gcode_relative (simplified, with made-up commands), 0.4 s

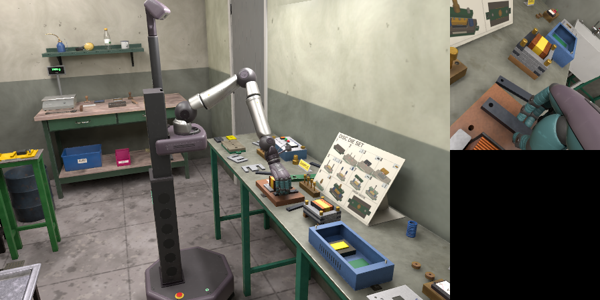R 439 -389 898, 4 2 -100, 18 -98 -1, 15, tips 15 30 125, 22 60 126, 4 59 125, -13 57 122, -28 56 109. Base. Camera -168 -1754 1625, 22 92 -33, 97 -25 -4

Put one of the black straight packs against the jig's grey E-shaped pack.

G91 G1 X-0.1 Y-0.2 Z-5.4 A-0.5 B-1.4 C-1.3 S0.4
